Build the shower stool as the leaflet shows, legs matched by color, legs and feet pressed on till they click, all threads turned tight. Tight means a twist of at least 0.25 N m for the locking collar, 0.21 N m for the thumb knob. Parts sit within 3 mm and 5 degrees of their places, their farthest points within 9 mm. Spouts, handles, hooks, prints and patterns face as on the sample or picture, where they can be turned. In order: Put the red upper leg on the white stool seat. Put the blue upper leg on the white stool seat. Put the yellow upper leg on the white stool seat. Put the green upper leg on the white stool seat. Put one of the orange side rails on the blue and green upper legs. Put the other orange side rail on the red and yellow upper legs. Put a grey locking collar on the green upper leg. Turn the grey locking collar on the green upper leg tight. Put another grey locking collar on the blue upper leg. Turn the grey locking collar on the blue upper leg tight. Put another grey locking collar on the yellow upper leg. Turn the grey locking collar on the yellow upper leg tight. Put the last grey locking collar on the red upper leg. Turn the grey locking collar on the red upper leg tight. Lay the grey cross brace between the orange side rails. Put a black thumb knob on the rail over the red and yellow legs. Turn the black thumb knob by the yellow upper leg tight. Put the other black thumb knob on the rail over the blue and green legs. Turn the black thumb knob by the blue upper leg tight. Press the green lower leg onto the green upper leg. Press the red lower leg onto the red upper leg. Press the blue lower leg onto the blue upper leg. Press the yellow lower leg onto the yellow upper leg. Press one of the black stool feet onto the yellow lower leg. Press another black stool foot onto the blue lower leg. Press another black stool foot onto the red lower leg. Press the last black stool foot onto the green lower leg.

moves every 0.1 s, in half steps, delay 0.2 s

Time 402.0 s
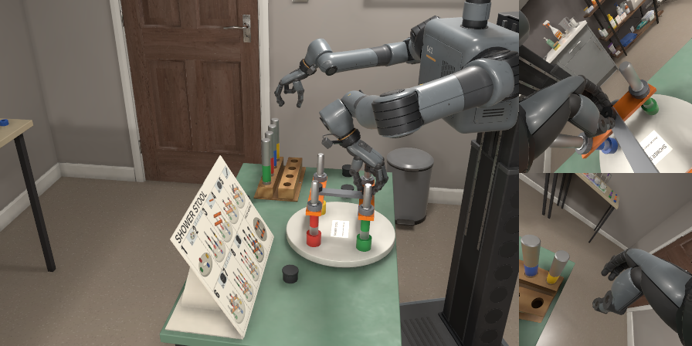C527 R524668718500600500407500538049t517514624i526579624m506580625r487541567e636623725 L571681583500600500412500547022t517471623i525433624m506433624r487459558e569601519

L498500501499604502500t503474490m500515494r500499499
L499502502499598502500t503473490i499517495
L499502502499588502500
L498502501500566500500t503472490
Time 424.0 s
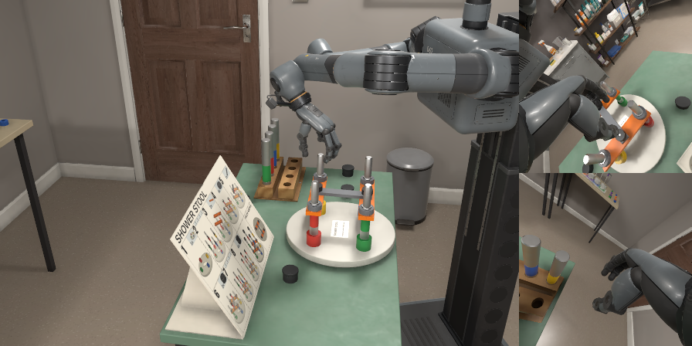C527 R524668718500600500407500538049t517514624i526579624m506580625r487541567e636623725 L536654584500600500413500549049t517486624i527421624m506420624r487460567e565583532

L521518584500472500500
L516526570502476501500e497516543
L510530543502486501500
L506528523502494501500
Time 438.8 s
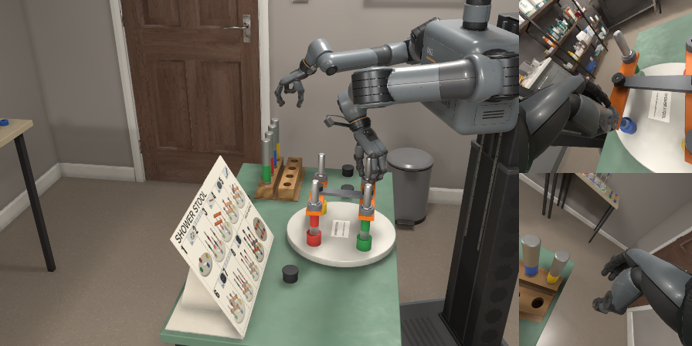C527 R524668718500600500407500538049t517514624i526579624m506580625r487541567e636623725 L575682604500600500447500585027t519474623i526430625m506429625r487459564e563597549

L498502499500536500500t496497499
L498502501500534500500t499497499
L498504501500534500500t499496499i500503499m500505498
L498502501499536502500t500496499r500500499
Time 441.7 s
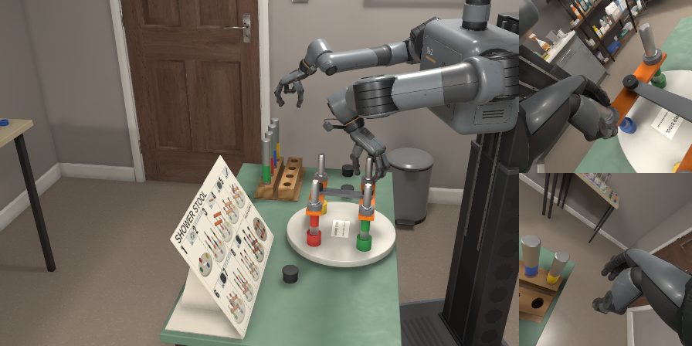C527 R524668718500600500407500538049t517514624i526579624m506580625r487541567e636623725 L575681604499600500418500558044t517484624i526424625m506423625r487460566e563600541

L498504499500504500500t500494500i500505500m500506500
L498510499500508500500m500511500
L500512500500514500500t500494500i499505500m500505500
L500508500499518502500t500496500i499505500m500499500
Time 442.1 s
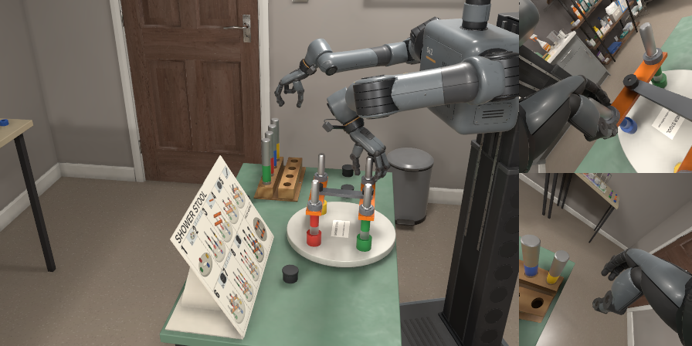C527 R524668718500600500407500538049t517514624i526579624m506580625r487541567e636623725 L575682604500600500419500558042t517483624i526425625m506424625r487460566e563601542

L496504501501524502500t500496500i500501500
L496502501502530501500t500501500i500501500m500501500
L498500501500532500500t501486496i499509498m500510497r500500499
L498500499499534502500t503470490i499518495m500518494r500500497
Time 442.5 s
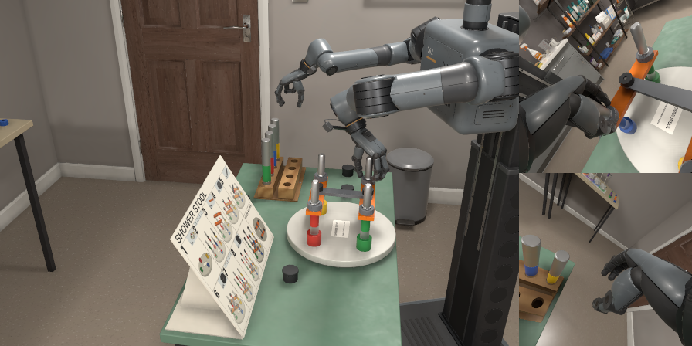C527 R524668718500600500407500538049t517514624i526579624m506580625r487541567e636623725 L575683604500600500427500569032t517477624i526429625m506426625r487460566e563601544

L498500499499534502500t504460482i498523492m500522491
L498500499500534500500t503462484m500520492r500500497
L496502499500528500500t501466486i498521494m500519493r500500497
L496504499500520500500t501471487i499516495m500517493r500500497
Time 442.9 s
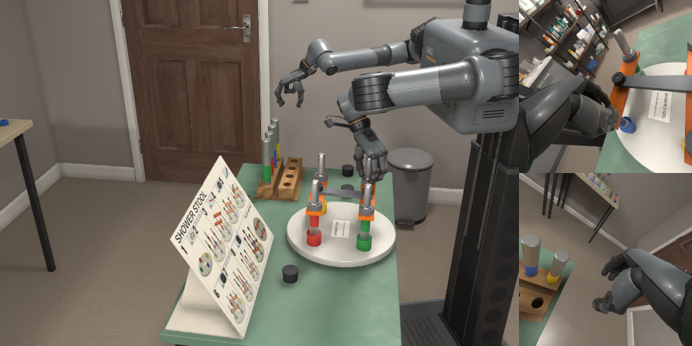C527 R524668718500600500407500538049t517514624i526579624m506580625r487541567e636623725 L575683604500600500446500584026t520473623i526431625m506430624r487460564e563600547

L496500499500496500500t499474489i499514496m500516494r500500497
L496502499r500500497
hold
Lr500499498
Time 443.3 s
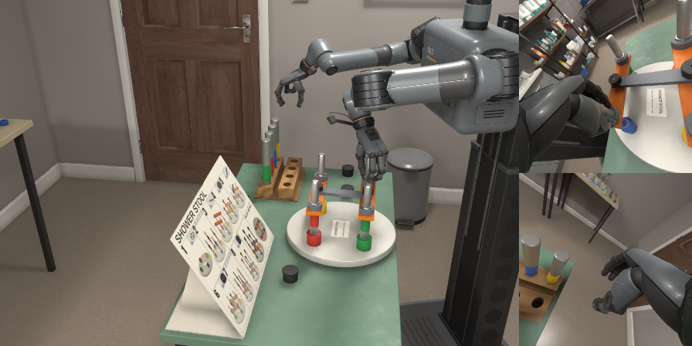C527 R524668718500600500407500538049t517514624i526579624m506580625r487541567e636623725 L576682605500600500455500589020t520469622i525435624m506431625r487460560e563599549

hold
L498502499500504500500t500478492i499511497m500513495r500499499
L498502499500512500500t499485495i499508498m500510496r500499498
L498500499500522500500t498493498i500504499m500506498
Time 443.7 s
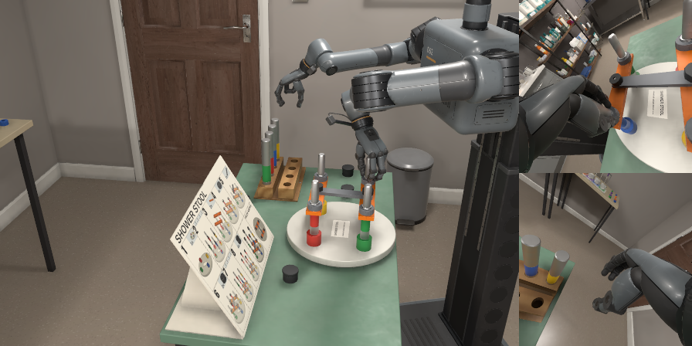C527 R524668718500600500407500538049t517514624i526579624m506580625r487541567e636623725 L575682604500600500453500588020t520469622i525435624m506431625r487459558e563600548

L496502501500528500500t497497499i500502500m500504499r500499499
L496502501500528500500t497499500i500501500m500503499r500499500
L496502499500528500500t498500500i500501500
L494502498500526500500t498498499i500502499m500504498
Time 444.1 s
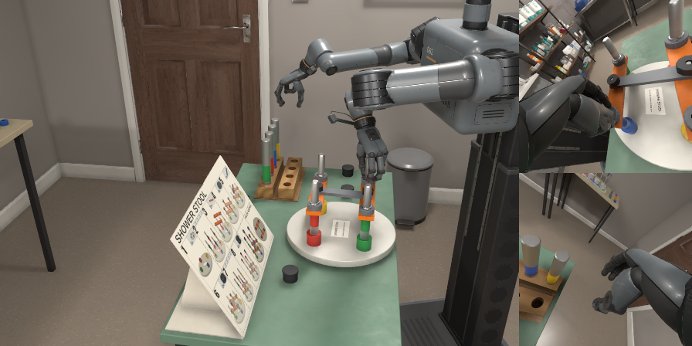C527 R524668718500600500407500538049t517514624i526579624m506580625r487541567e636623725 L576682605500600500466500594020t520469622i525435624m506430625r486458556e563599550

Lt499497499
L498502501t499496499i500502499m500504499
L499502502502502501500t500491498i500504499m500506499
Lt500489497i500506499m500507498
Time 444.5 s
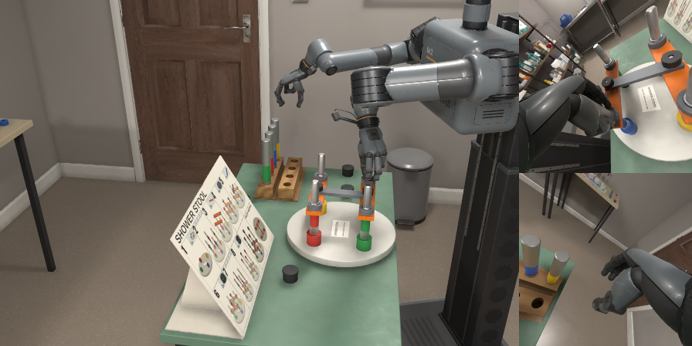C527 R524668718500600500407500538049t517514624i526579624m506580625r487541567e636623725 L575682604500600500481500598021t518470622i525435624m506431624r486457556e563598551

Lt500488497
L500500500500500500500t500489497r500500501
Lt499496499i500501500m500503499r500501503
L499500502t499507500i501493500m500496500r500501505
Lt498513501i501489501m500492501r500503507
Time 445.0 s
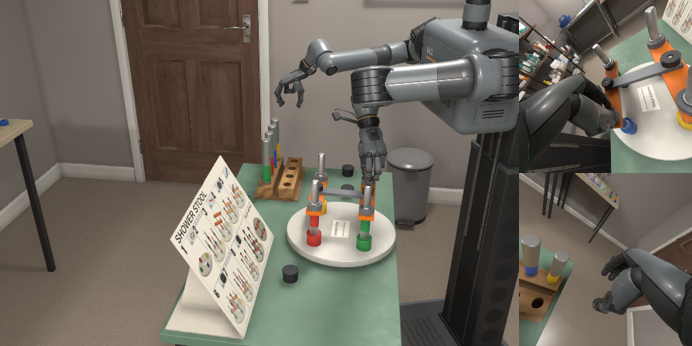C527 R524668718500600500407500538049t517514624i526579624m506580625r487541567e636623725 L575682604500600500482500598020t518470623i525435624m506431624r486457557e563598551

L500498500500494500500t499514501i501489500m500492500r500502507
L501498498500468500500m500495500r500501505
L499500498500440500500i500498500
L501502498500420500500t500501500
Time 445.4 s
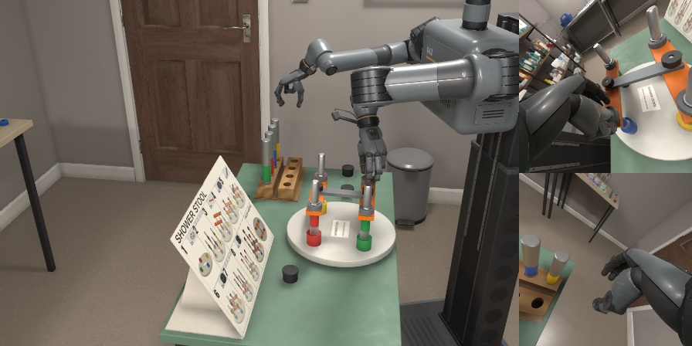C527 R524668718500600500407500538049t517514624i526579624m506580625r487541567e636623725 L575681605500600500477500597041t517482623i526424625m506423624r487460565e563598551

L501500498500412500500e503516455
L501500498500418500500
L501500498500434500500
L500500500500464500500
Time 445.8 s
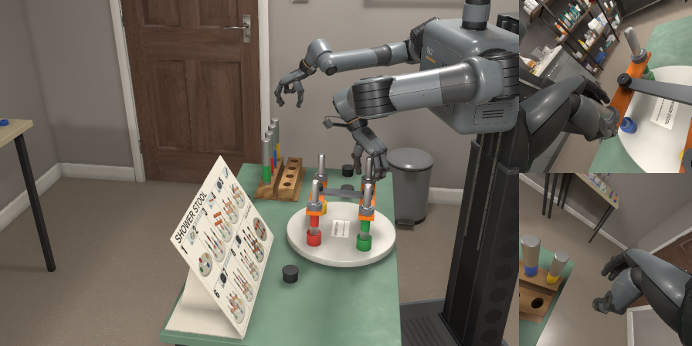C527 R524668718500600500407500538049t517514624i526579624m506580625r487541567e636623725 L575682604500600500426500568044t517484623i526423625m506423624r487460566e563602544

L500500500500488500500
hold
hold
Lt500496500i500504500m500503500
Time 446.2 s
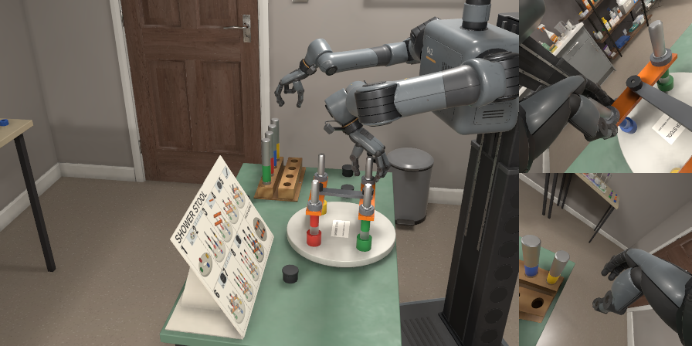C527 R524668718500600500407500538049t517514624i526579624m506580625r487541567e636623725 L575682604500600500412500548044t517484623i526423625m506423624r487460566e564603538

L501504498500506500500t500491500i499509500m500508500
L501510498500512500500t500495500i500502500m500502500
L500510500500518500500t501481496i499509498m500508498r500499498
L498506499502524501500t500498500i500501500m500499500r500500501
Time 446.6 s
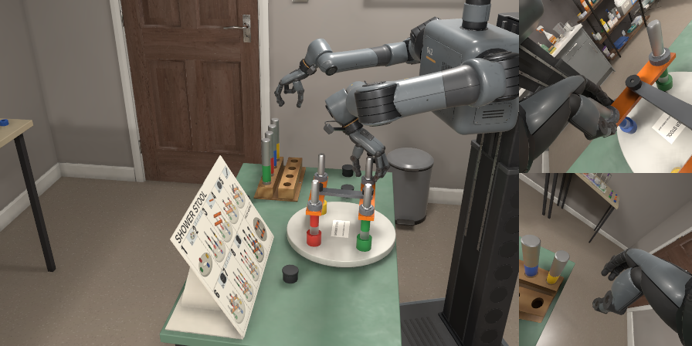C527 R524668718500600500407500538049t517514624i526579624m506580625r487541567e636623725 L575682604500600500414500551034t517478623i526428625m506427624r487460566e564603539

L498502499502538501500t500497499i500504499m500502500r500500501
L498500499500552500500r500500499
L499500502500564500500t499496500m500504500
L499502502499574502500t499497500i500502500
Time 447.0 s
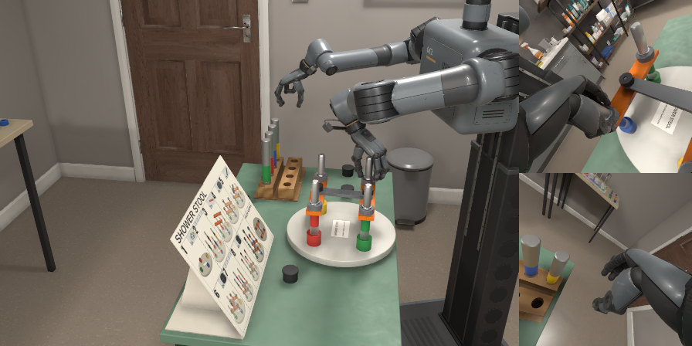C527 R524668718500600500407500538049t517514624i526579624m506580625r487541567e636623725 L575683604500600501428499570030t518475623i526430624m506428624r487460567e564604542

L499500502499578502500
L501502502500576500500t497498499r500500499
L499504502500568500500t498497500m500502500
L498504499499556502500t499498500i500502500
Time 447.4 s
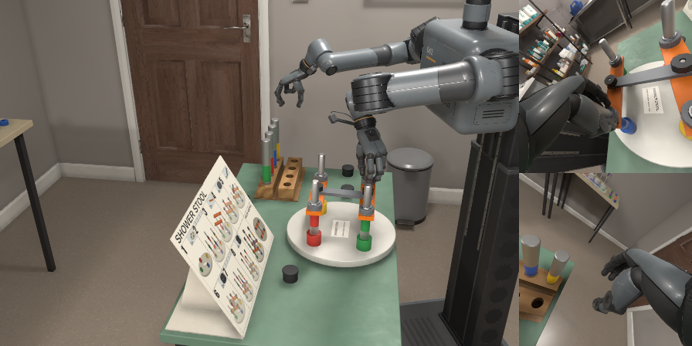C527 R524668718500600500407500538049t517514624i526579624m506580625r487541567e636623725 L575682604500600501474499597028t519474623i526430624m506429624r487460565e563601549

L500502500500532500500t499497500i500503500m500502500
Lt499496499i500503500m500503499
hold
Lm500503499
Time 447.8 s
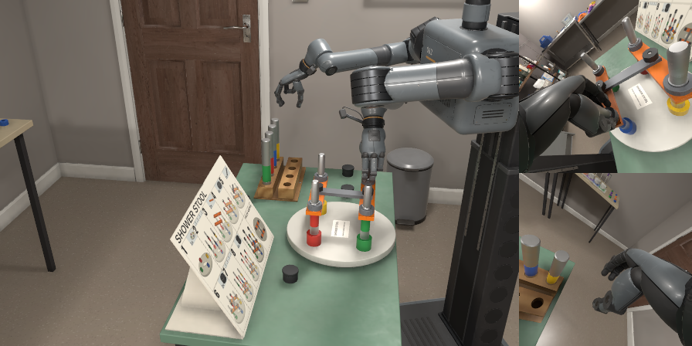C527 R524668718500600500407500538049t517514624i526579624m506580625r487541567e636623725 L575682605500600501507499600024t519472623i525433624m506430624r487460564e563598552

L500500500m500503500
Lt498501500i500499500m500500501r500500501e499494502
L501502498t498508500i501493500m500495500r500500502e500484508
Lt499512501i501490500m500492500r500500503e500482508
L500500500500494500500t499512501e500484508
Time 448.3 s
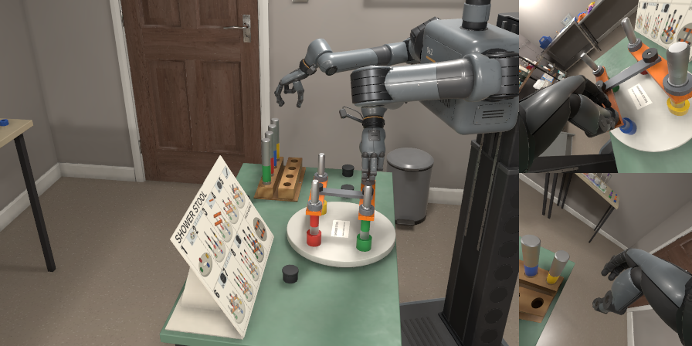C527 R524668718500600500407500538049t517514624i526579624m506580625r487541567e636623725 L575682605500600501507499600022t518471623i525433624m506431624r487460564e563598552

L500498500500472500500e500498500
L500498500500450500500t500503500i500498500
L501500498500432500500
L501500498500422500500t500499500
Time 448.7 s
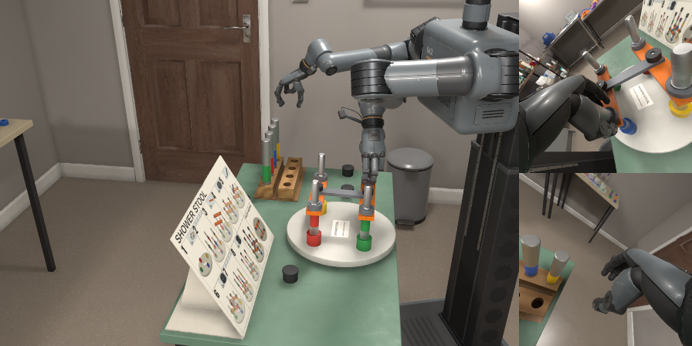C527 R524668718500600500407500538049t517514624i526579624m506580625r487541567e636623725 L575682605500600501498499600043t517483624i526424624m506423624r487460567e563595553

L501500498500418500500e500512465
L501500498500422500500
L501500498500430500500
L501500498501444498500
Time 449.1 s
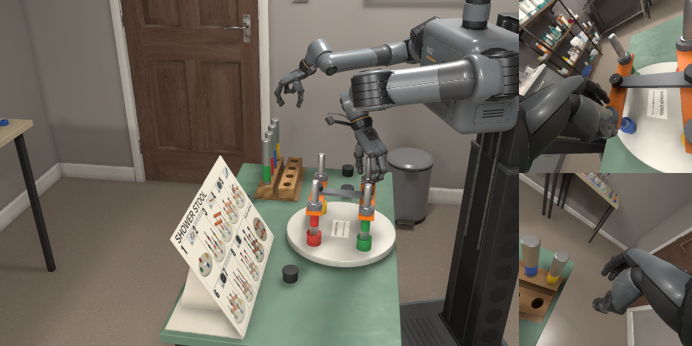C527 R524668718500600500407500538049t517514624i526579624m506580625r487541567e636623725 L575682604500600500446500584044t517484624i526423624m506423624r487460567e563599547

L500500500500468500500
hold
hold
hold
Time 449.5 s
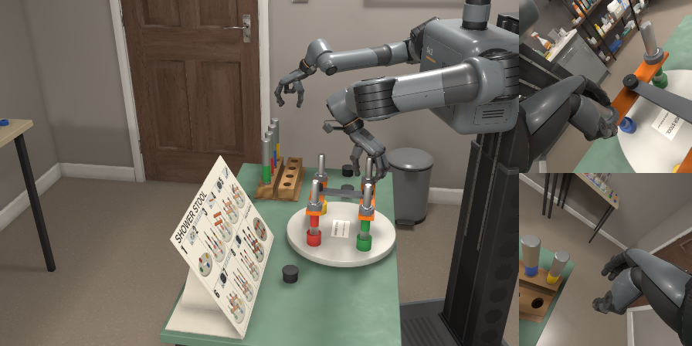C527 R524668718500600500407500538049t517514624i526579624m506580625r487541567e636623725 L575682604500600500416500555044t517483624i526423624m506423624r487460567e563601541

L501502498500504500500t500494500i499506500m500506500
L501506498500508500500t500490500i499511500m500511500
L500506500500514500500t501488498i500505499m500505499r500500499
L498504501502520501500t501490497i500503499m500504498r500500497
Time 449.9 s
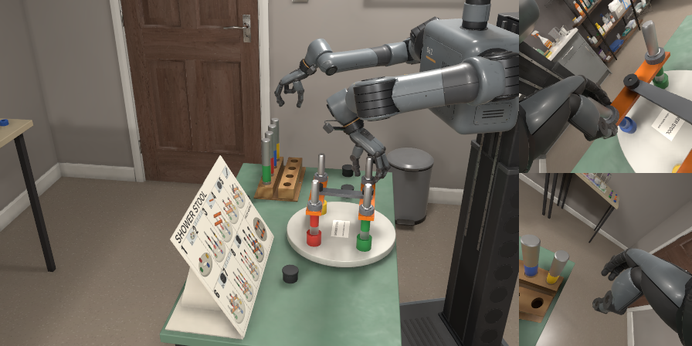C527 R524668718500600500407500538049t517514624i526579624m506580625r487541567e636623725 L575682604500600500417500556041t517482624i526424624m506424624r487460567e563601541

L498504501502532501500t501489498i500505499m500506498
L498502499500544500500t499496500i500503500m500505500r500500498
L498500499500558500500t498497500i500503500m500504500
L499502502500572500500
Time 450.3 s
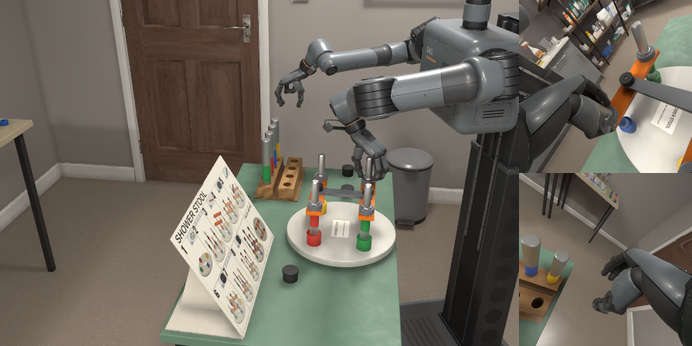C527 R524668718500600500407500538049t517514624i526579624m506580625r487541567e636623725 L575683604500600501427499568029t518474623i526429624m506428624r487460564e563601543

L499502502499578502500
L499502502499580502500
L499502502500564500500
L500504500500540500500t498496499
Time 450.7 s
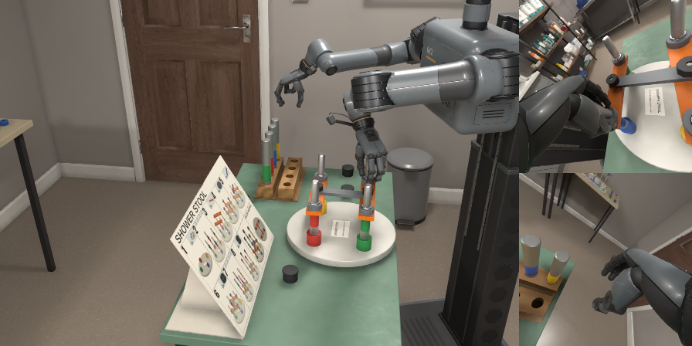C527 R524668718500600500407500538049t517514624i526579624m506580625r487541567e636623725 L575682604500600501467499595028t520474623i526430624m506429624r487460564e563599549

L500502500500524500500i500501500m500503500
L502502501500520500500
L502502501500520500500t499497500i500501500
L500502500500518500500t499497500m500503500
